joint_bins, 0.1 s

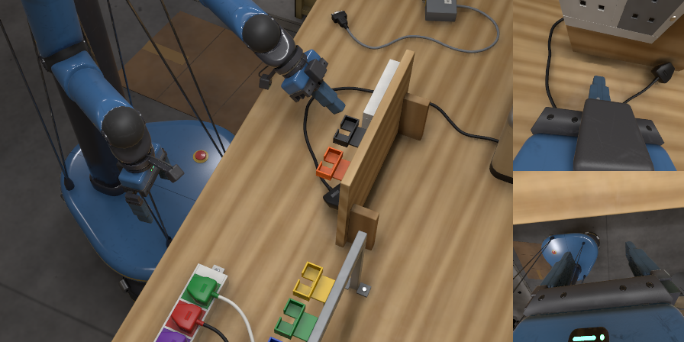R joints 32 -17 129 5 -108 144, 305 -336 896, 11 3 -99, 9 -100 -2, 94. L joints -36 5 101 -29 -65 38, 558 -7 931, 75 0 -66, 0 -100 0, 0. Torso joints 725. Base. Camera 903 -990 2241, -27 49 -83, 90 43 -4

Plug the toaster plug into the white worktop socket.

128 128 128 128 128 128 255 128 128 128 128 128 128 0 127 128 128 128
